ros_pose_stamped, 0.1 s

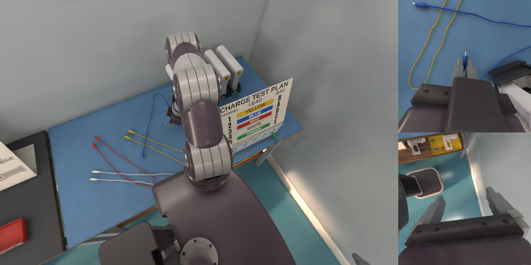R 302 -166 452, 32 29 -90, 95 -11 30, 94. L 62 548 100, -34 18 -92, 52 86 -2, 10. Base. Head 63 63. Camera -31 58 935, 21 40 -89, 89 -45 0
right_pose: {position: {x: 0.3022, y: -0.1660, z: 0.4521}, orientation: {x: 0.710, y: 0.668, z: 0.223, w: 0.005}}
right_gripper: {position: 0.0940}
left_pose: {position: {x: 0.0618, y: 0.5482, z: 0.1003}, orientation: {x: -0.265, y: -0.945, z: -0.041, w: 0.190}}
left_gripper: {position: 0.0105}
base: {forward: 0.0000, left: 0.0000, turn_left: 0.000}
head: {pan: 1.100, tilt: 1.099}

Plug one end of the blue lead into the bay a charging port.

right_pose: {position: {x: 0.3020, y: -0.1661, z: 0.4522}, orientation: {x: 0.710, y: 0.668, z: 0.223, w: 0.005}}
left_pose: {position: {x: 0.0809, y: 0.5543, z: 0.1030}, orientation: {x: -0.342, y: -0.920, z: -0.056, w: 0.182}}
left_gripper: {position: 0.0003}
base: {forward: -0.0001, left: 0.0001, turn_left: 0.000}
